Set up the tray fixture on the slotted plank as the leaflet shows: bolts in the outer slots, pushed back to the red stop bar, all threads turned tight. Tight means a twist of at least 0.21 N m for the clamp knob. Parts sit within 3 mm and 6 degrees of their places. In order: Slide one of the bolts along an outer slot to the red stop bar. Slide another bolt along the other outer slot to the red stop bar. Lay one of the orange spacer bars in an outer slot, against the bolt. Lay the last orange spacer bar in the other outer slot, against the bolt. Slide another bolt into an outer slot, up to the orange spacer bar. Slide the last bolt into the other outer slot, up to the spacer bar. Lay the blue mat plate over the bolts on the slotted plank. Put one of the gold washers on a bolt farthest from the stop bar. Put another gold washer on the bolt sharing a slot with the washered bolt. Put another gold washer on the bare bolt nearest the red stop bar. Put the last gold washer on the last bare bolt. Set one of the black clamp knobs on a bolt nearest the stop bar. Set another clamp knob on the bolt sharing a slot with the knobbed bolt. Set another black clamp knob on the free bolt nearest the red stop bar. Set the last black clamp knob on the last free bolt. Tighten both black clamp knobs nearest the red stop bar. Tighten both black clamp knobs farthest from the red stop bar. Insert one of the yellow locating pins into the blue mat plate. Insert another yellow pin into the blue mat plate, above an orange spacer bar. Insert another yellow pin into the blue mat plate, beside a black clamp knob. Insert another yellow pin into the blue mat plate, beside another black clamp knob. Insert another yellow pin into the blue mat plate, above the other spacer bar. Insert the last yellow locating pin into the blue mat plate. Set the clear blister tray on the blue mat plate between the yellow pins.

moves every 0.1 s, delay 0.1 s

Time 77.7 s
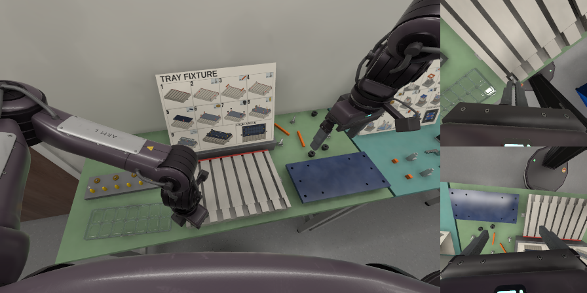C554 R578596325500600500406500465110e621517266 L480650288499600499583500445006e415552303 E500554

L500498499500501499500
L500500499
L500502499501500499500
L499504499
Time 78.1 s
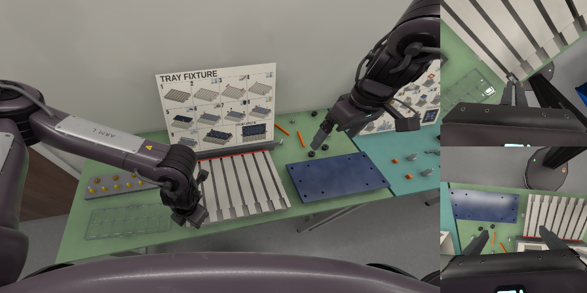C554 R578596325500600500406500465110e621517266 L481650288500600499583500444006e415552303 E500554

L499505499
L499507499
L499499499
hold
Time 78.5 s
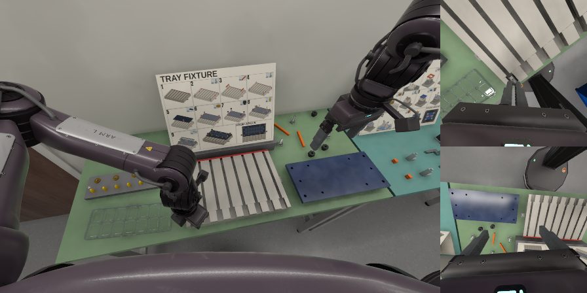C554 R578596325500600500406500465110e621517267 L481650288500600500583500444006e414552303 E500554

hold
hold
hold
hold
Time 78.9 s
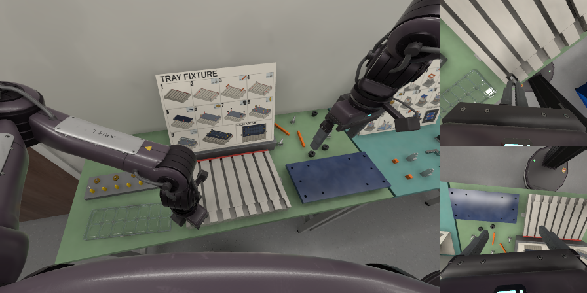C554 R578596325500600500406500465110e621517266 L481650288500600500583500444006e415552303 E500554

hold
L499498499
L499497499500499500500
L498498499500497500500
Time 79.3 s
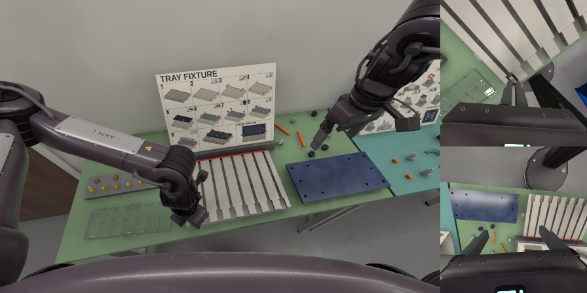C554 R578596325500600500406500465110e621517266 L481650288500600500583500444006e414552303 E500554

L498501498500497500500
L499503498
L499505499
L498506499
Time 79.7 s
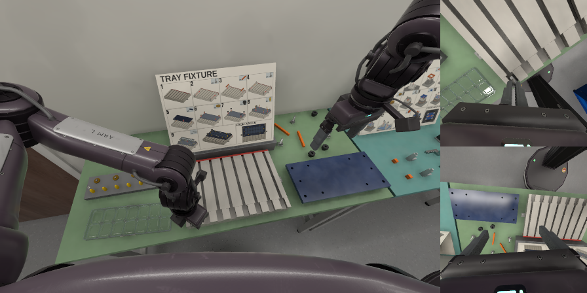C554 R578596325500600500406500465110e621517266 L480650287500600499585499447006e414553303 E500554

L499499499
hold
hold
L499500499
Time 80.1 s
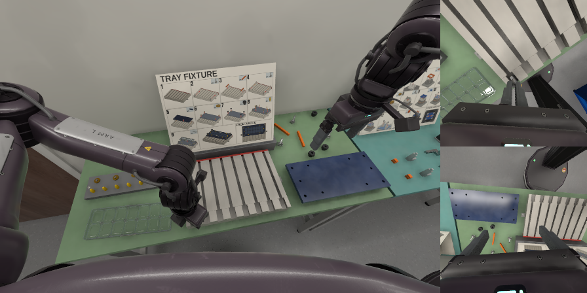C554 R578596325500600500406500465110e621517266 L480650287500600499585500447006e414552303 E500554

hold
hold
L499499499
L499497499
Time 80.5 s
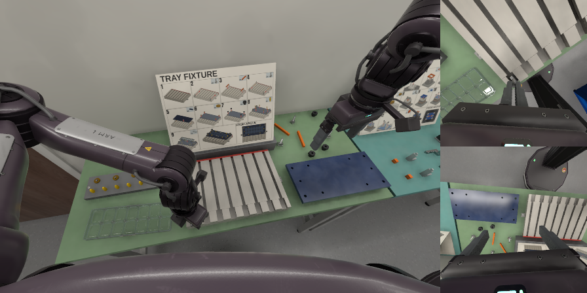C554 R578596325500600500406500465110e621517266 L480650288500600499585500447006e414553303 E500554

L498497499
L498499499500499501500
L498501499
L498503499
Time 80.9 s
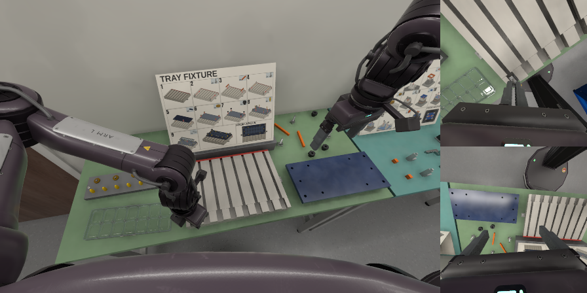C554 R578596325500600500406500465110e621517266 L480649287500600499585500447006e414552303 E500554

L498505499
L498505499
L498499499500500500500
hold
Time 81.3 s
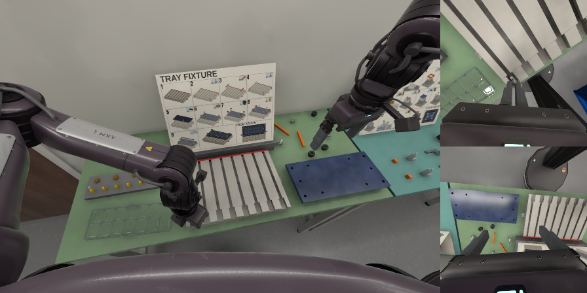C554 R578596325500600500406500465110e621517266 L480650288500600500585500447006e414553303 E500554

hold
L499500499
hold
hold
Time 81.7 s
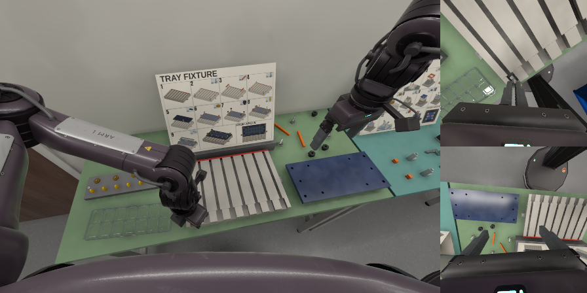C554 R578596325500600500406500465110e621517266 L480650288500600499585500447006e414553303 E500554

L498499498
L498498499
L499497499500502500500
L499498499500506501500
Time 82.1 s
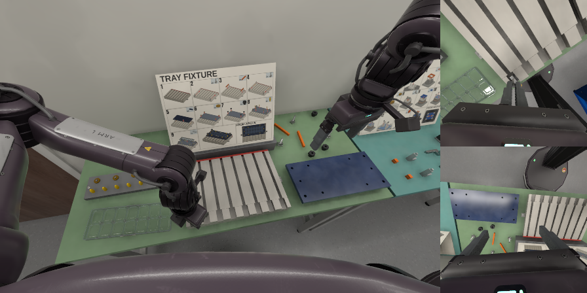C554 R578596325500600500406500465110e621517266 L480650288500600499585500447006e414552302 E500554

L500500499500507500500
L499503499
L499505499
L499505499
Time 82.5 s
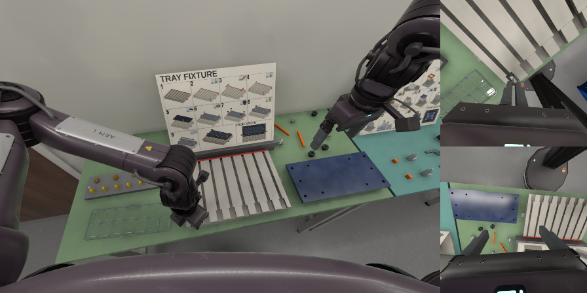C554 R578596325500600500406500465110e621517266 L480650288500600499581500441006e414553303 E500554

L499499499
hold
hold
L499500499
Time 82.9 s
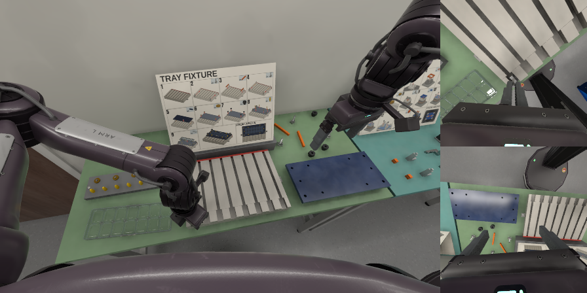C554 R578596325500600500406500465110e621517266 L480650288500600499581500441006e414552303 E500554

hold
hold
L499500499500499500500
L499500500500497501500
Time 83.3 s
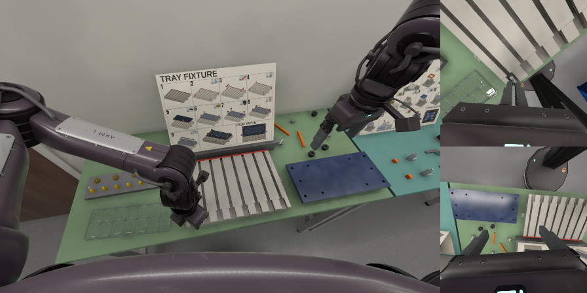C554 R578596325500600500406500465110e621517266 L480650288500600499581500441006e414553303 E500554

L499500501500497500500
L498500503
L498500505
L498500505
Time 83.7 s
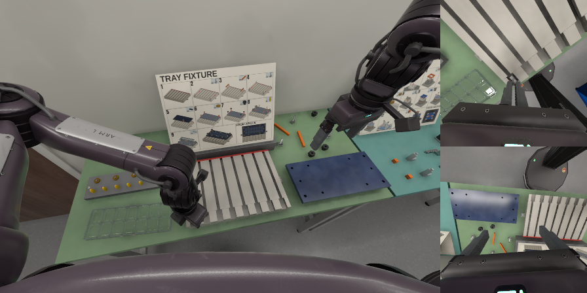C554 R578596325500600500406500465110e621517266 L480650289500600499583500444006e414552302 E500554

L498499504
L498499503
L499500501
hold
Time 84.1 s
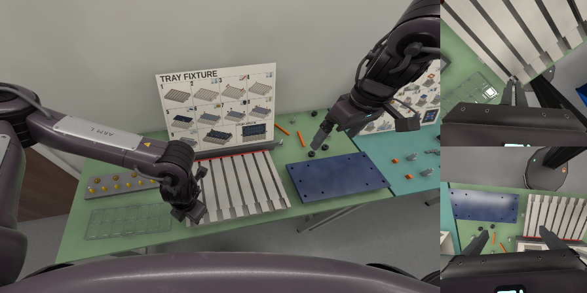C554 R578596325500600500406500465110e621517266 L480650291500600499583500444006e413552302 E500554

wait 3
L499500498
hold
L499500498
hold
hold
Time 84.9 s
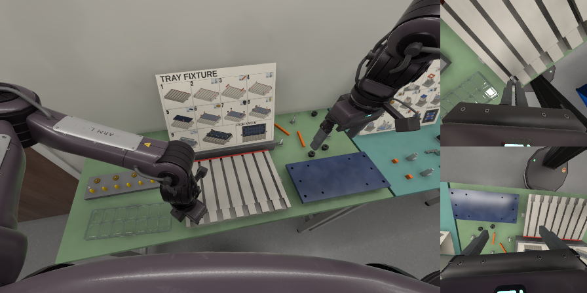C554 R578596325500600500406500465110e621517266 L480650291500600499583500444006e413552302 E500554

L496500513
L493500528
L492500536
L492500537
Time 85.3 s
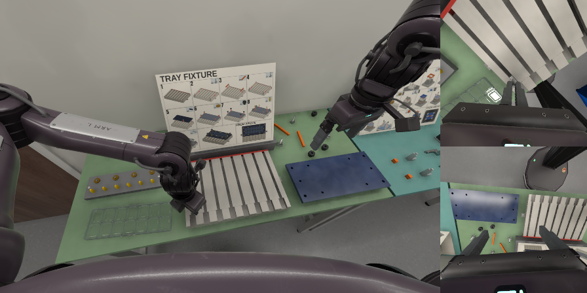C554 R578596325500600500406500465110e621517266 L478650301500600499583499444006e410551301 E500554

L492500537
L492500536
L492500536e503496502
L492500536e505495503
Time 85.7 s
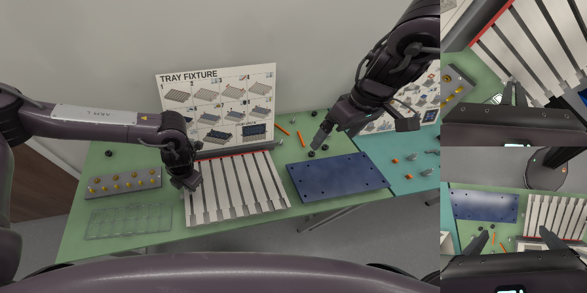C554 R578596325500600500406500465110e621517266 L474650317500600499583499444006e410549301 E500554

L492500537e508496504
L492500536
L492500534
L493500530
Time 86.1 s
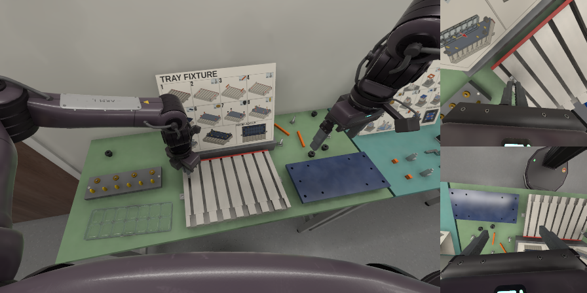C554 R578596325500600500406500465110e621517266 L471650334500600499583499444006e413548302 E500554

L495500519
L497500509
L498500503
hold
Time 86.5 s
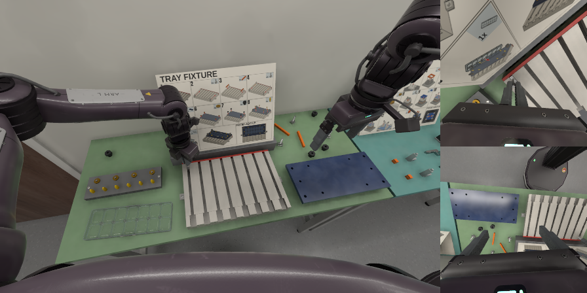C554 R578596325500600500406500465110e621517266 L470650340500600499583500444006e415548303 E500554

hold
hold
L499500499501500500512
hold
hold
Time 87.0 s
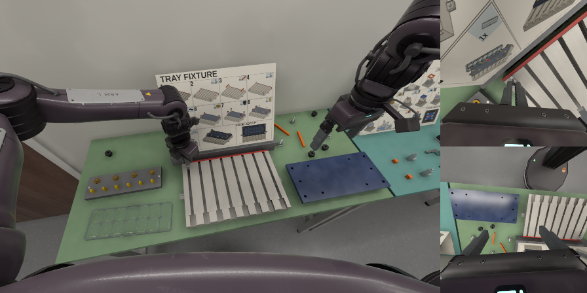C554 R578596325500600500406500465110e621517266 L470650340500600500583500444006e415548303 E500554

hold
hold
hold
R498505505500496500460 L499497498
R497516517500489500460 L499493499
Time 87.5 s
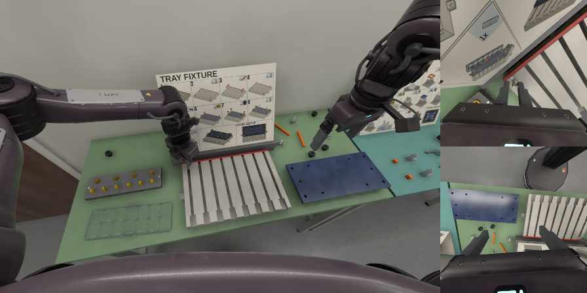C554 R578597326500600500407500462110e620517267 L470650339500600500583500444018e415548303 E500554

R495526530500481499460 L499489500
R493534539500476500500 L498487499
R493537543501474500460 L496486499
R493538544502473500460e476520540 L494486498
